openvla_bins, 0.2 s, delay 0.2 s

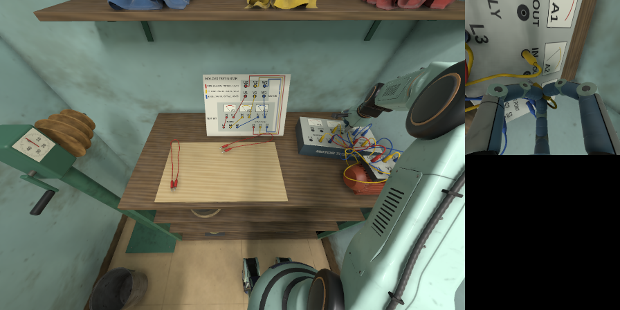R 537 -142 721, 27 14 95, 53 -85 -2, 6, tips 0 -9 129, 11 3 133, -12 5 133. Base. Camera 1521, 0 -60 -80

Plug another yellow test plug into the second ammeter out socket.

128 128 128 128 128 128 0 128 128 128 128 128 128 128 128 128 128 128 128
